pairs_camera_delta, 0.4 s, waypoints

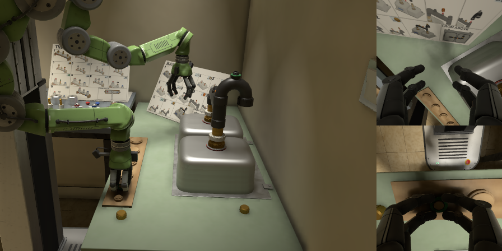R -221 207 1096, -5 92 39, -1 -39 92, 11, tips 19 -15 130, 18 12 131, -18 13 130, -18 -13 131. L -35 -144 1517, -5 92 38, 84 25 -49, 58, tips 19 37 146, 18 -37 146, -18 -37 147, -18 37 147. Base. Camera 637, 5 -92 -38

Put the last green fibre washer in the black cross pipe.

R: position x=+86 y=-114 z=+32 rotation rx=+0.0 ry=+0.4 rz=+0.2 grip=-11 thumb thumb_x=+0 thumb_y=+4 thumb_z=-2 index index_x=+0 index_y=-6 index_z=-3 middle middle_x=+0 middle_y=-6 middle_z=-2 ring ring_x=+0 ring_y=+6 ring_z=-3 | L: position x=+0 y=+0 z=+0 rotation rx=+0.0 ry=+0.0 rz=+0.1 grip=-1 thumb thumb_x=+0 thumb_y=+0 thumb_z=+0 index index_x=+0 index_y=+0 index_z=+0 middle middle_x=+0 middle_y=-1 middle_z=+0 ring ring_x=+0 ring_y=+0 ring_z=+0 | base forward=+0 left=+0 turn_left=+0.0
